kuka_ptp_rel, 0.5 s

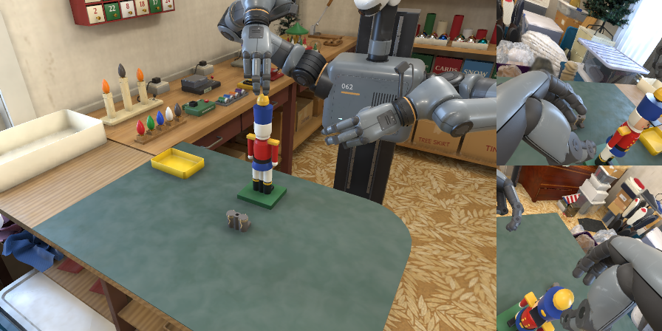R joints 143 98 -103 122 113 -73 32, 483 -209 328, -1 1 -100, 94 35 0, 46, tips 17 16 123, 26 78 125, 6 78 125, -13 40 67. L joints 79 80 -66 114 -58 28 -133, 493 -21 245, -20 -82 -53, -97 24 -1, 36, tips 17 -20 123, 26 -73 125, 6 -73 124, -13 -41 66. Torso joints 485. Camera 1259 127 604, -77 -38 -51, -43 90 -1

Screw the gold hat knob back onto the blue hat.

R: PTP_REL {A1 -2.47, A2 0.10, A3 1.79, A4 -2.99, A5 7.56, A6 2.10, A7 -15.53}
L: GRIP(36.0)
